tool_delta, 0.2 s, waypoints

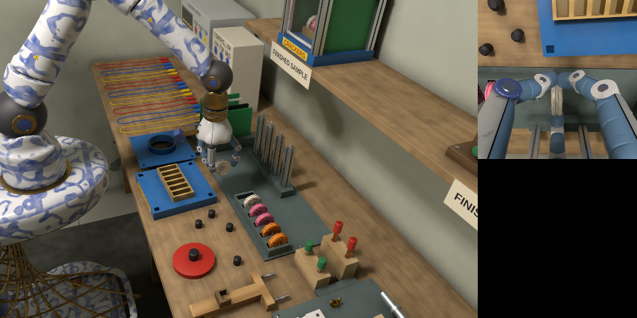R -22 630 829, 0 100 0, 10 0 100, 32, tips 0 -8 146, 6 4 146, -49 28 148. Base. Camera 737, 4 59 81, 100 -7 0

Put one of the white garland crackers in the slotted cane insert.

R550514497500501498485t500503498i496499498m504498500 B500500500
